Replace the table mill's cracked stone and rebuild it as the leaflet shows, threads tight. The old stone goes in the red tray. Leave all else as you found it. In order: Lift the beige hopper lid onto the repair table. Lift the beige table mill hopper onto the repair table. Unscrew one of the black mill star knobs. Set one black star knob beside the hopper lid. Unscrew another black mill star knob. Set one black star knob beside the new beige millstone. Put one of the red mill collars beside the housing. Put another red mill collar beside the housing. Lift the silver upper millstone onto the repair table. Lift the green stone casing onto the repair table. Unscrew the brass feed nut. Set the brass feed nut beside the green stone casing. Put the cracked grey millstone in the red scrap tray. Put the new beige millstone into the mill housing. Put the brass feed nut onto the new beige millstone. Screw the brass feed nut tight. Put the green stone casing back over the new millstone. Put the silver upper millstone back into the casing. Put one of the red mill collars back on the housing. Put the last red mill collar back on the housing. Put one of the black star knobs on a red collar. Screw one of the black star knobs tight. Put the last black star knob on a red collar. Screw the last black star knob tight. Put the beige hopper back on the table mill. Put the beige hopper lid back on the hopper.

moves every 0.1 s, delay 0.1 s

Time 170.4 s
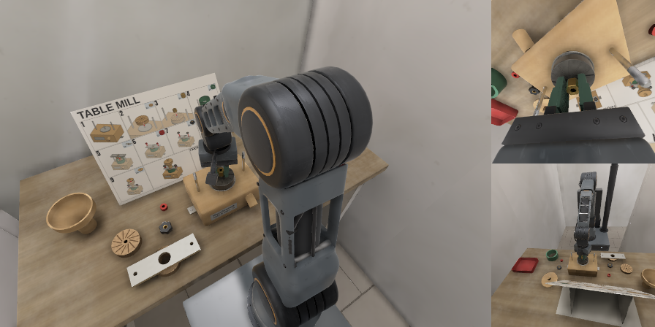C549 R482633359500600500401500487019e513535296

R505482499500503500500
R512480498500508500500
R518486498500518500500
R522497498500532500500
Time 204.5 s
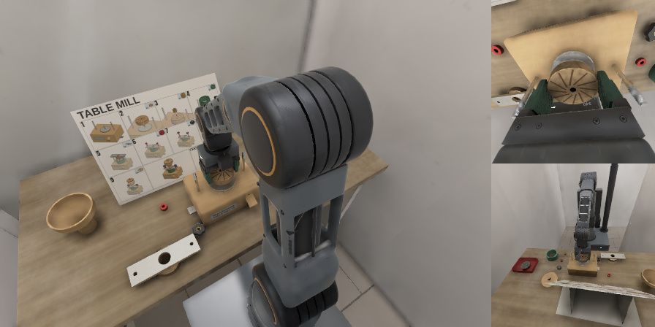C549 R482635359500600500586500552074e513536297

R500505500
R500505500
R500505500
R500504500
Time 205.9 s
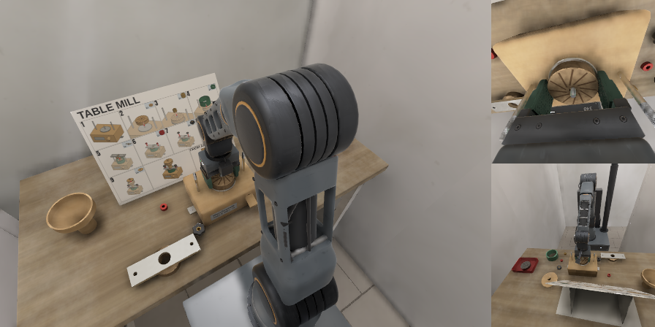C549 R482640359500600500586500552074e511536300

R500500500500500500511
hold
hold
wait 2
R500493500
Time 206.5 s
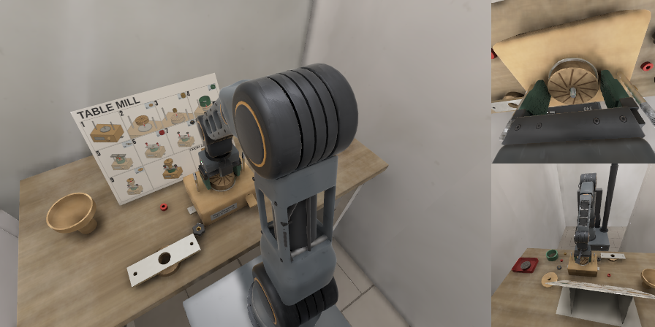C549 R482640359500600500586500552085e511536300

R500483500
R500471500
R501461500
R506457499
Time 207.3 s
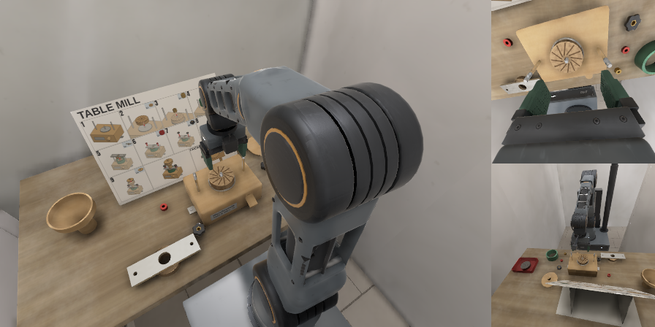C549 R490618358499600501590500544085e519534285

R551529494500522500500
R551530494500522500500
R551530494500522500500
R550531494500522499500
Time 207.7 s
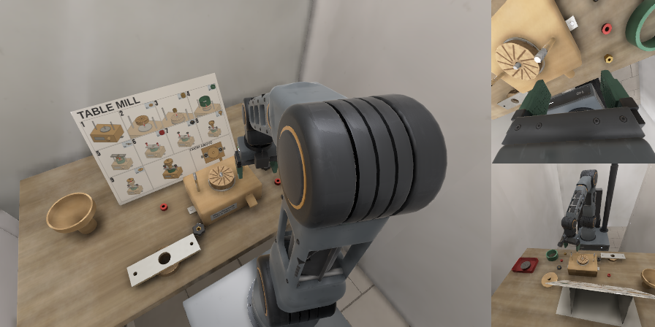C549 R512631356499600500599501513085e521534286

R548532494500521499500
R538535495500516499500
R526537496500510499500
R514533498500505499500
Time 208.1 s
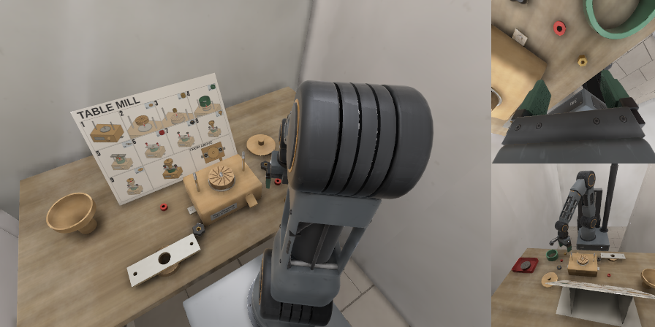C549 R530645353499600500599501486085e523535296

R505524500
R501514500
hold
R500501499
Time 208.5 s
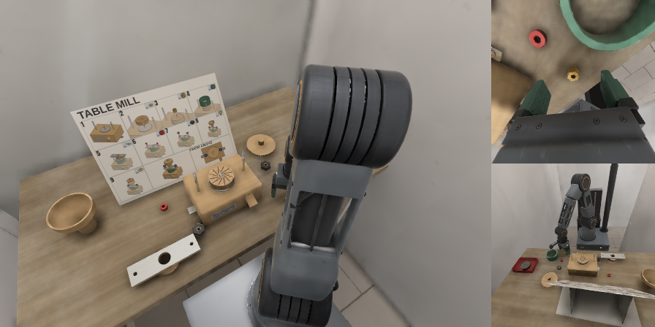C549 R533654353500600500599500484085e525536302

hold
hold
R500509500500500500460
R500518501500500500460
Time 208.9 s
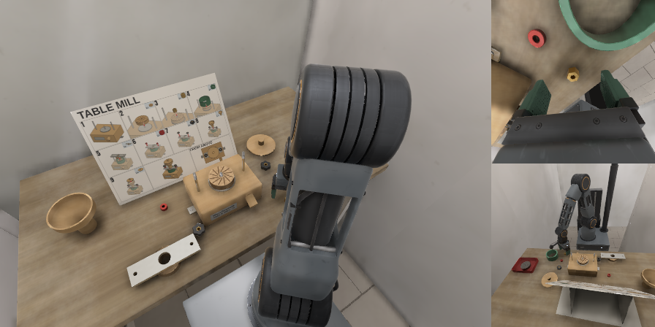C549 R533654353500600501599500484085e525537304

R500519501499500500460
R500515500500500500460
R500508499500500500462
hold
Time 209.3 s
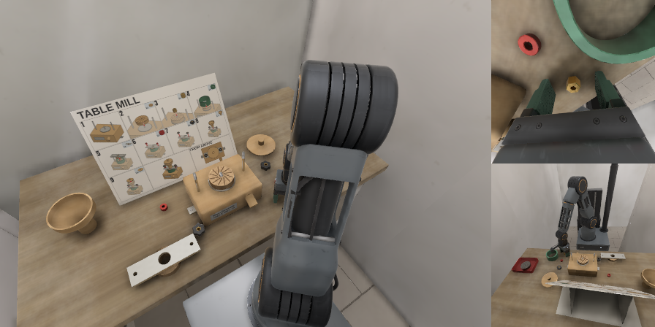C549 R533662353500600500599500484059e526539310

hold
hold
hold
hold
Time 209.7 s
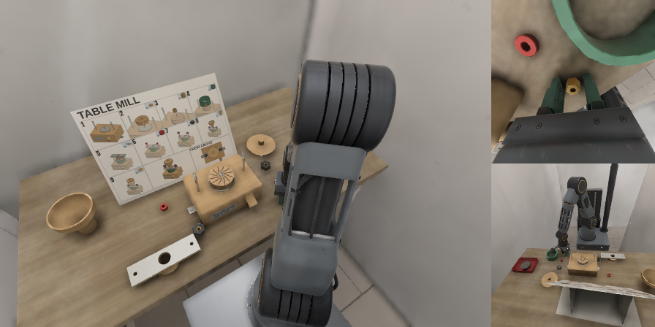C549 R533662353500600500599500484035e526539310

R500500500500500500466
hold
hold
hold
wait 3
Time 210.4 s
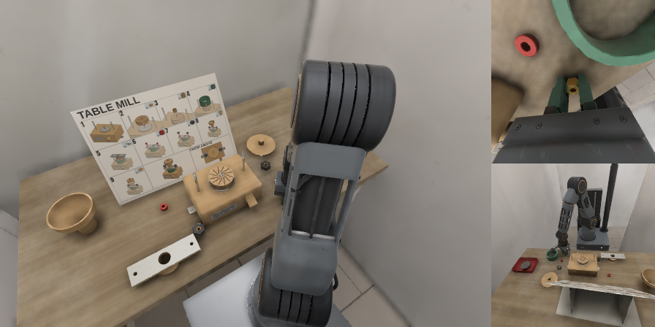C549 R533662353500600500599500484019e526539310

hold
R500495500
R500487500
R500475500
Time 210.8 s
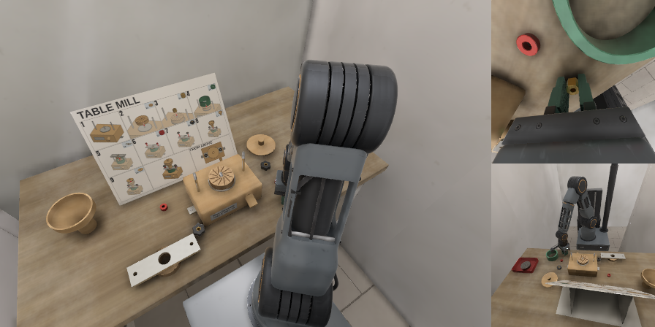C549 R533659353500600500599500484019e525538307

R499462500
R497458500500498500500
R492462501500495500500
R488470502500486500500
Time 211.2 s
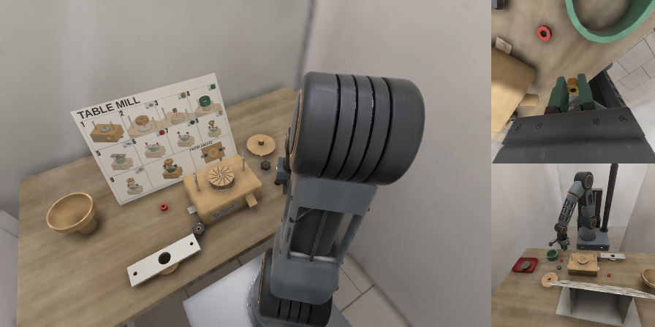C549 R530641353500600500599500490019e523534292

R484478503500472500500
R482483503499461500500
R480486503499457500500
R478488503500455500500
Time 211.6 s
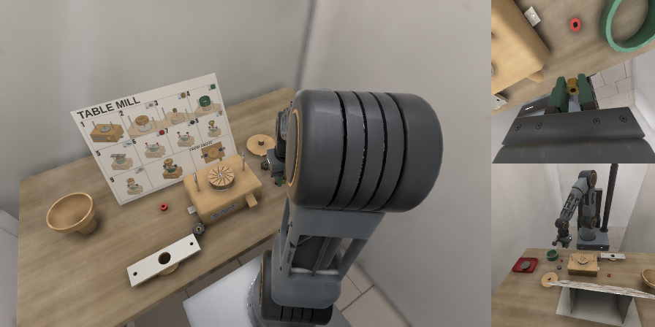C549 R523634354500600500592500539019e521534286

R478488503500454500500
R478488503500453500500
R478489503500452501500
R478489502499451501500
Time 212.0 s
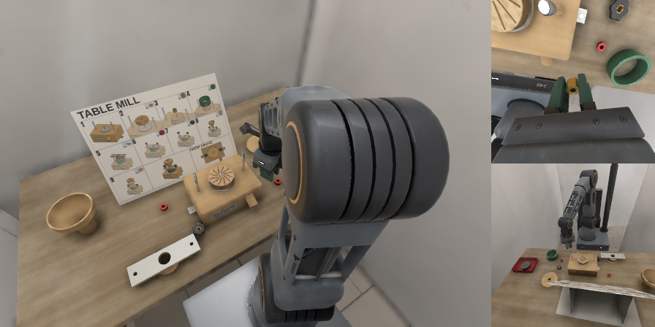C549 R513629356500600500535500594019e521533284

R478488503500451500500
R478488503500451500500
R478488503500451500500
R478489503500452500500
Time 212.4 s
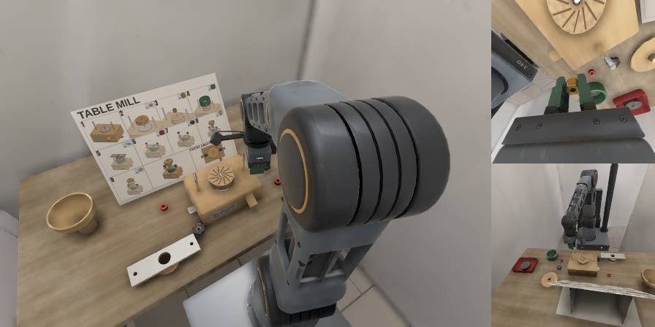C549 R504624356500600500470500595019e520533284

R478488503500452500500
R478488503500452500500
R479489503500454500500
R478489503500455500500
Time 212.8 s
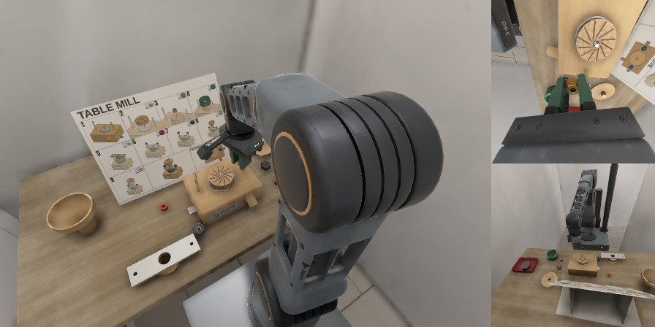C549 R493618358501600500410500544019e519533285

R478489502499456500500
R478494503499460500500
R477503503500468500500
R482516503500479501500
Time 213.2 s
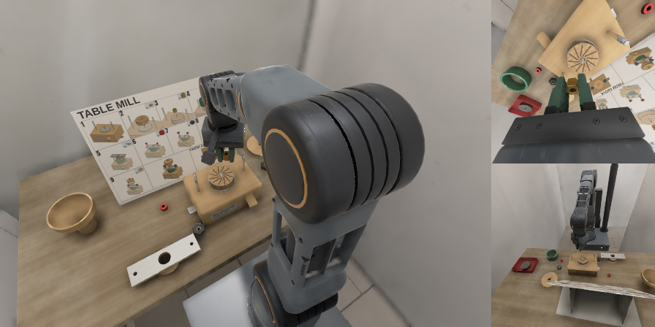C549 R483618359501600500400501491019e517534288

R490529501500491501500
R497533500
R499527500
R500516500
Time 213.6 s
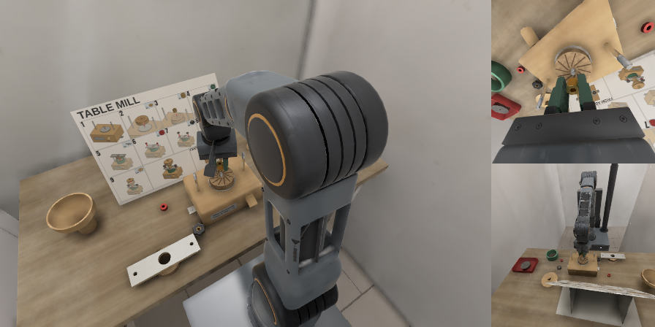C549 R482629359500600500401500487019e514535295

R500507500
R501501500
hold
hold
hold
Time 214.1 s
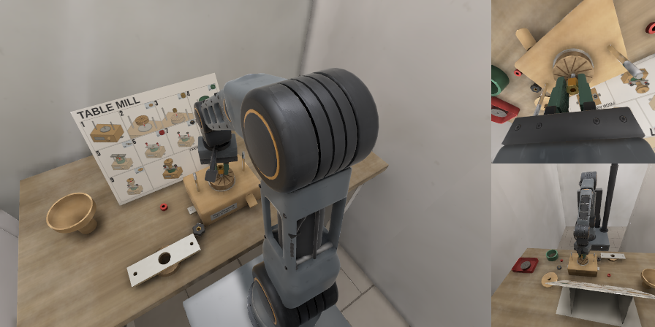C549 R482631359500600500401500487019e514535295

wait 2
R500501500
R500503500
R500505500
R500506500
R500506500
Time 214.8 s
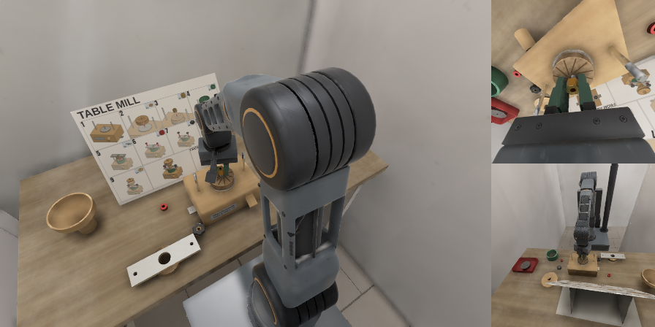C549 R482633359500600500401500487019e513535296

R500505500
R500503500
hold
R500500500
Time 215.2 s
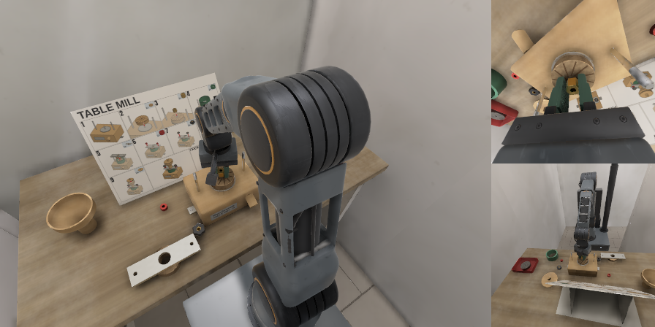C549 R482634359500600500401500487019e513536297

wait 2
R500501500501524500500
R500501500500548500500
R500501500500556500500
R500501500500557500500
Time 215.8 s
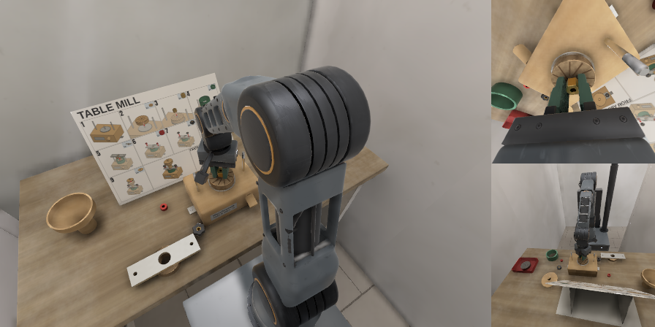C549 R482634359500600500406500533019e513536297

R500501500500557500500
R500501500500557500500
R500501500500557500500
R500501500500558500500
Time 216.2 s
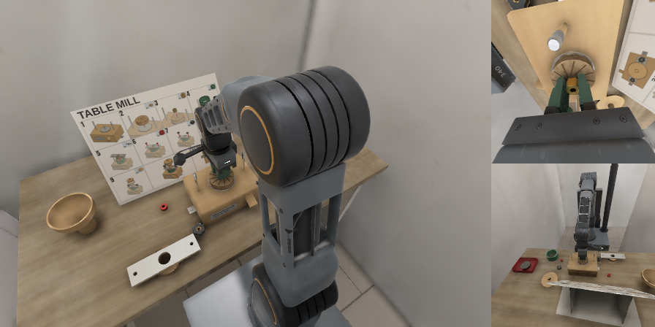C549 R482634359500600500464500593019e513536297

R500501500500558501500
R500501500501557501500
R500501500501557500500
R500501500500557501500
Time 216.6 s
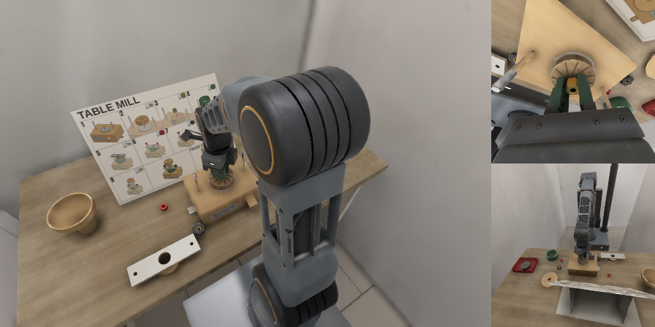C549 R482634359500600500549500587019e513536297

R500501500500557501500
R500501500500558500500
R500501501501558500500
R500501501501558501500
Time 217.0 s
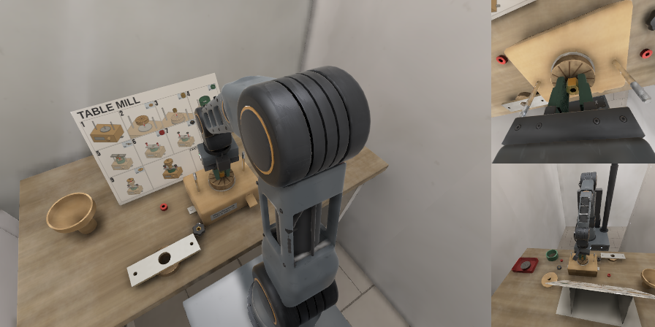C549 R482635359500600500598500519019e513536297

R500501501501557501500
R500501501501557501500
R500501501501557501500
R500501500501557501500
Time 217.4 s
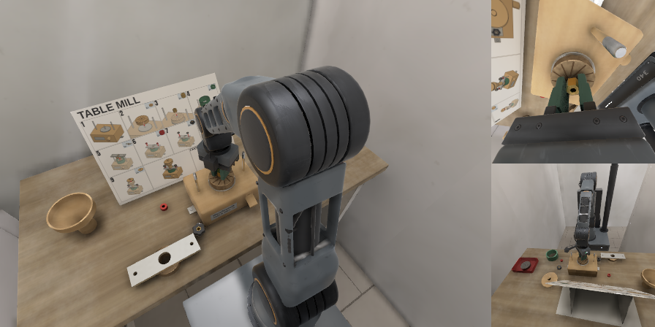C549 R482635359500600500570500429019e513536297

R500501500501557501500
R500501500501558500500
R500501500500558500500
R500501500501553501500
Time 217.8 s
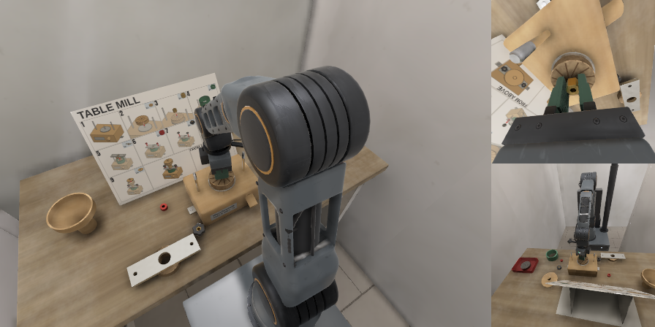C549 R482635359500600500501500400019e513536297

R500501500501533500500
R500501500500512500500
hold
hold
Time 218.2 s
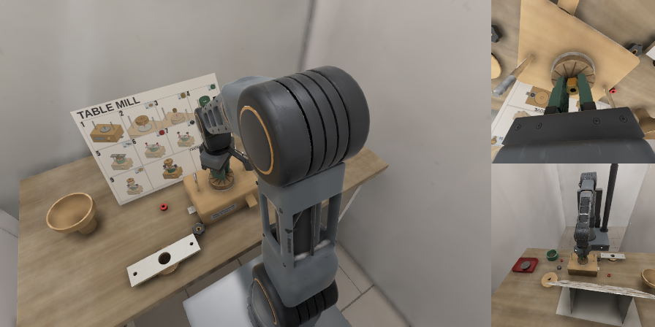C549 R482635359500600500462500408019e513536297

R500501500500499500514
hold
hold
hold
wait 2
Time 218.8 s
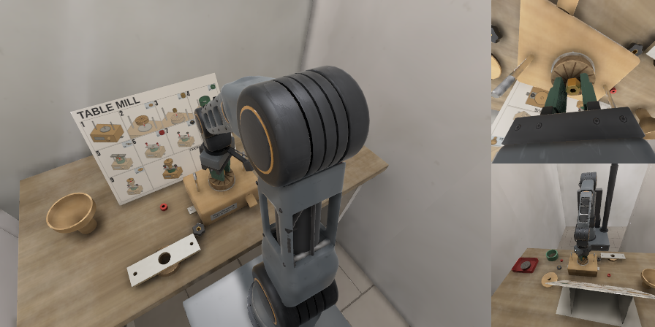C549 R482635359500600500462500408033e513536297

R500500500500487500500
R500500500500464500500
R500500500500448500500
R500500500500443500500
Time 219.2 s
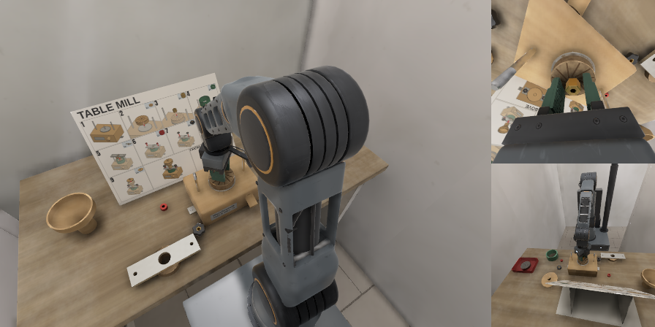C549 R482635359500600500507500400033e513536297

R500500500500442500500
R500500500500443500500
R500500500500443500500
R500500501500442500500
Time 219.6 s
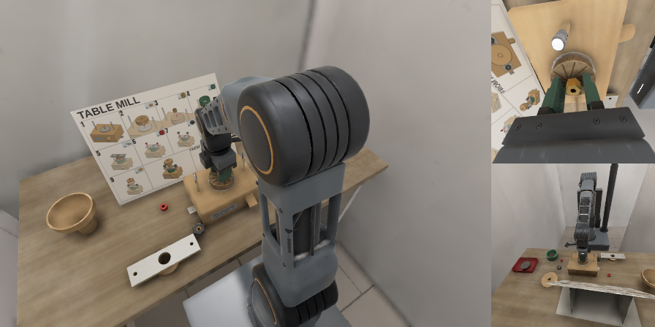C549 R482635359500600500581500442033e513536297

R500500501500443499500
R500500500500443499500
R500499499500443500500
R500499500500442500500
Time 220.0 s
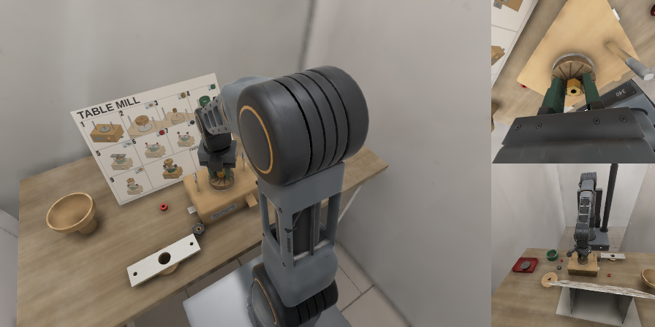C549 R482635359500600500599500514033e513536297

R500500500500442500500
R500500500500443500500
R501500500500443499500
R500500500500442499500
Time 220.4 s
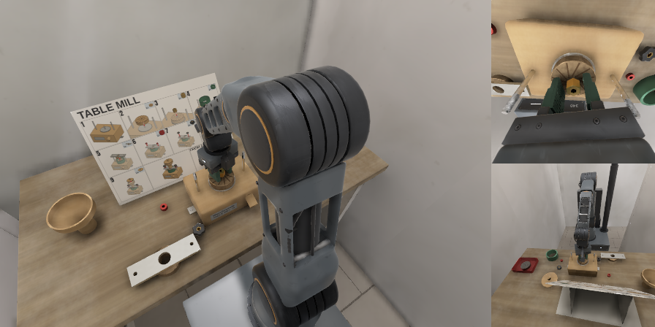C549 R482635359500600500553500585033e513536297

R500500500500443500500
R500500500500443500500
R500500500500443500500
R500500500500443500500
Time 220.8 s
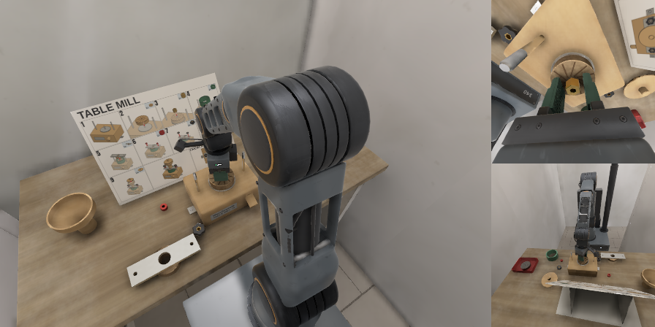C549 R482635359500600500469500595033e513536297

R500500500500443500500
R500500500500443500500
R500500500500442500500
R500499500501442500500
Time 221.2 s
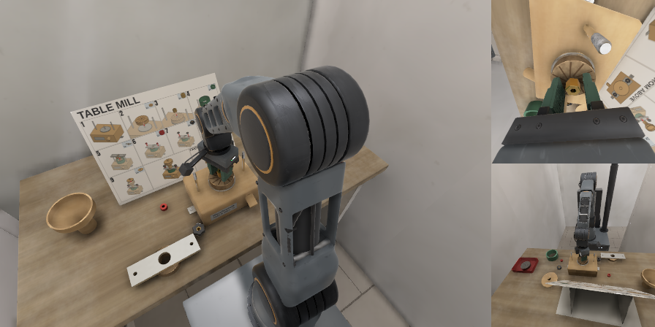C549 R482635359500600499407500537033e513536298

R500499500501456500500
R500500500500480500500
R500501500500495500500
hold
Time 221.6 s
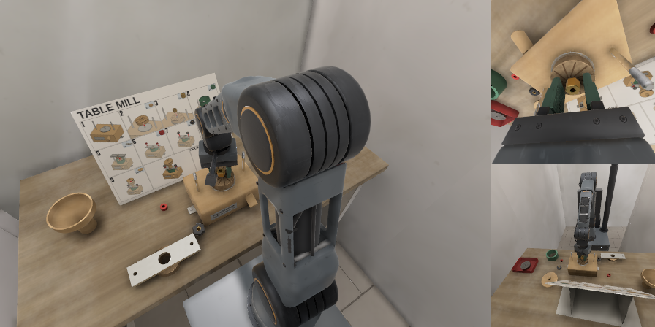C549 R482635359500600500401500487033e513536297

hold
R500499500500500500467
hold
hold
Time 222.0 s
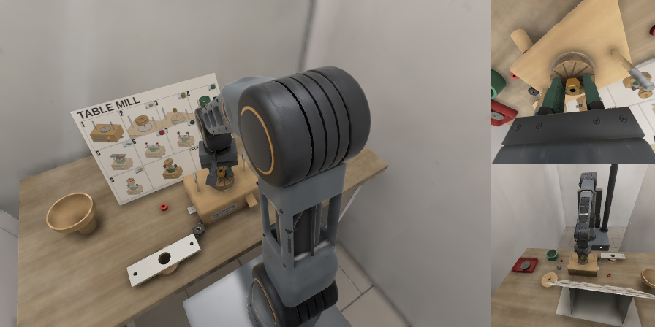C549 R482635359500600500401500486033e513536297

hold
hold
hold
hold
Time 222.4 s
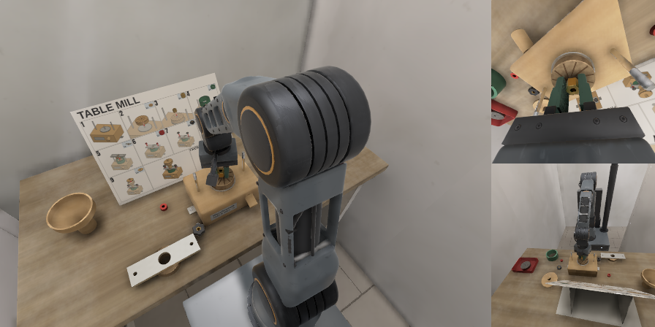C549 R482635359500600500401500486019e513536297

hold
R500500500500513500500
R500500500500536500500
R500501500500552500500
R500501500500557500500
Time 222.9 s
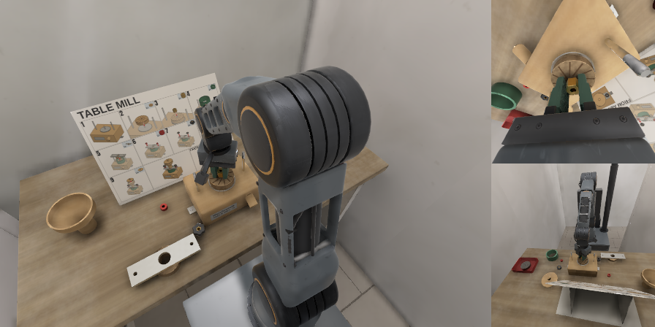C549 R482635359500600500405500533019e513536297

R500501500500557500500
R500501500500558501500
R500501500500558501500
R500500500500557501500
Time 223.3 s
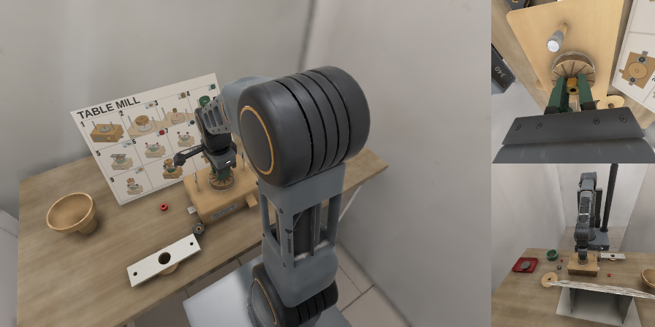C549 R482635359500600500475500597019e513536297

R500500500500557501500
R500500500500557501500
R500500500500557501500
R500500500501558501500
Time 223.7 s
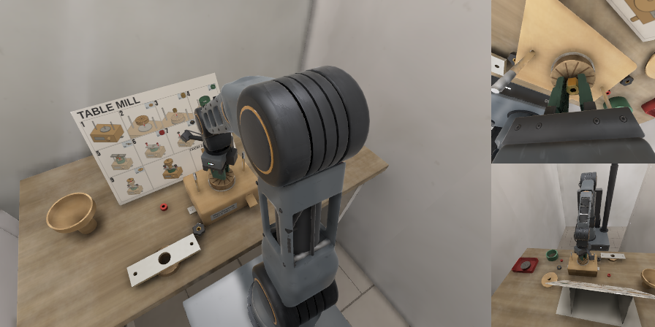C549 R482635359501600500558500582019e513536297

R500500500501558501500
R500501500501557501500
R500501500501557501500
R500501500500557501500
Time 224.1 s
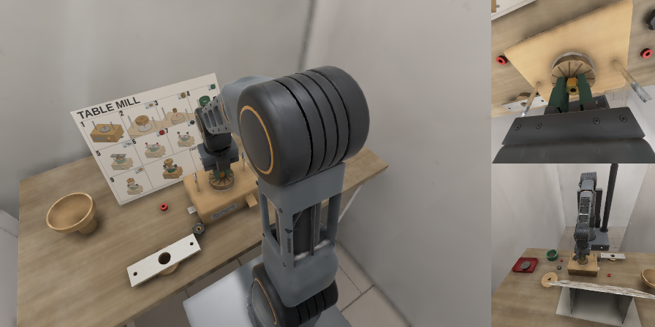C549 R482635359500600500598500519019e513536297

R500501500500557501500
R500501500501558500500
R500501500500558500500
R500501500500557501500
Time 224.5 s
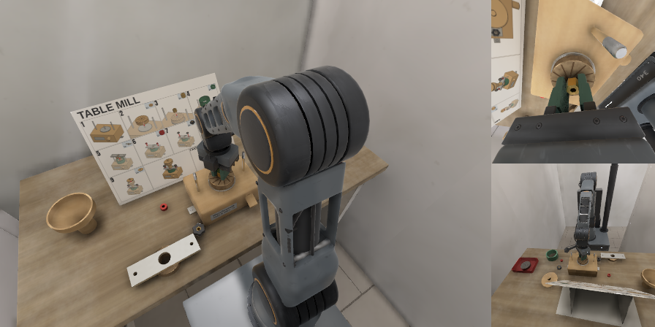C549 R482635359500600500570500429019e513536298

R500501500501557501500
R500501500501558500500
R500501500500557500500
R500500500501557501500
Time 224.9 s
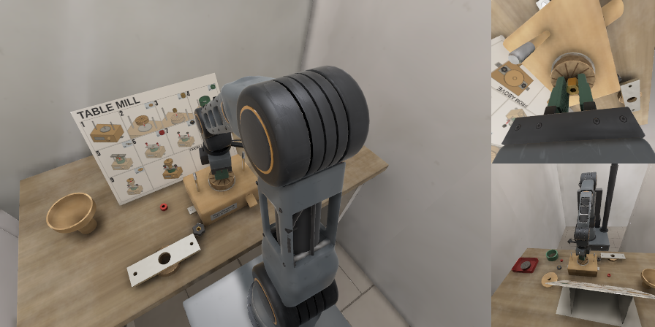C549 R482635359500600500502500400019e512536298

R500500500501545500500
R500500500500521500500
R500500500500505500500
hold
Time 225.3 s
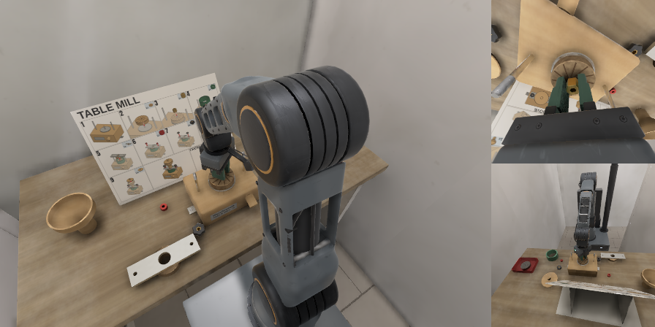C549 R482635359500600500462500408019e513536297

hold
R500500500500500500514
hold
hold
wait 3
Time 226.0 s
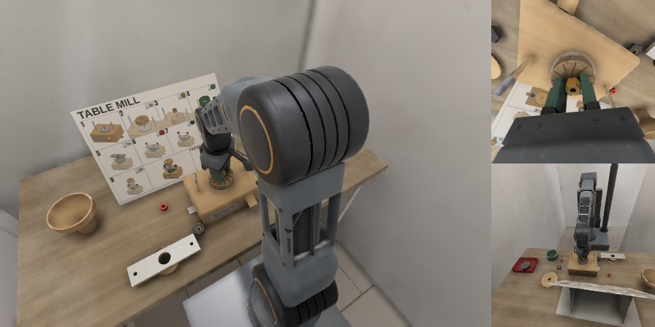C549 R482635359500600500462500408033e513536297

R500500500500487500500
R500500500500464500500
R500500500500448500500
R500500500500443500500
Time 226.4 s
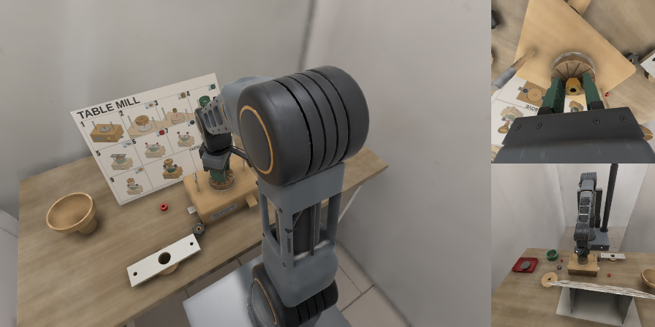C549 R482635359500600500497500400033e513536297

R500500500500442500500
R500500501500442500500
R500500501500443500500
R500500500500443500500
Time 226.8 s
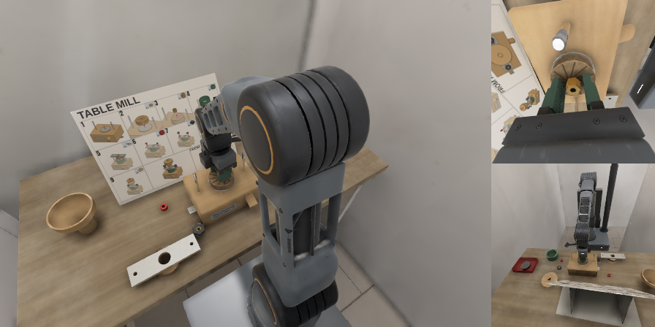C549 R482635359500600500575500433033e513536297

R500500500500443500500
R500500500500443500500
R500500500500442499500
R500500500500443499500
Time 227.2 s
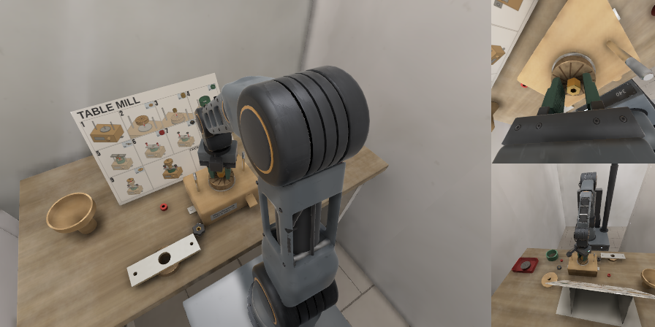C549 R482635359500600500597500525033e513536297

R500500500500443500500
R500500500500442500500
R500500500500443500500
R500500500500443500500
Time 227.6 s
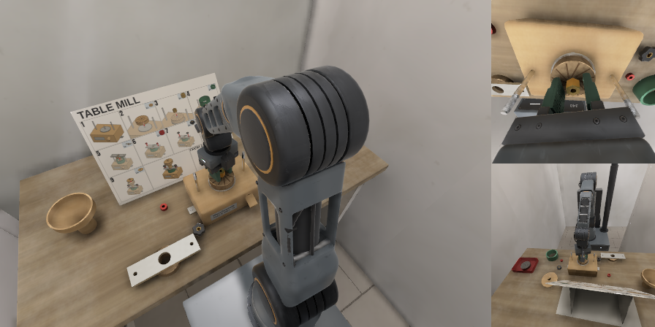C549 R482635359500600500553500585033e512536298

R500500500500443500500
R500500500500442500500
R500500500500442499500
R500500500501443499500
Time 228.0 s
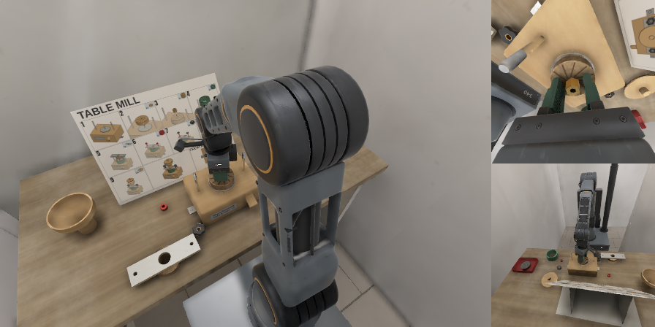C549 R482635359500600499468501595033e512536298

R500500500500443500500
R501500500500443500500
R500500500500443500500
R500500500500443500500
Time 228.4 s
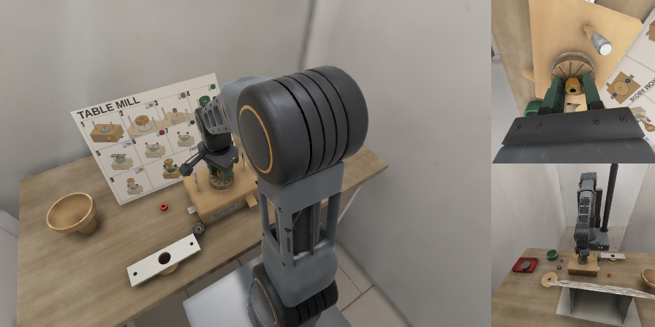C549 R482635359500600500404500527033e512536297

R500500500500456500500
R500500500500479500500
hold
hold
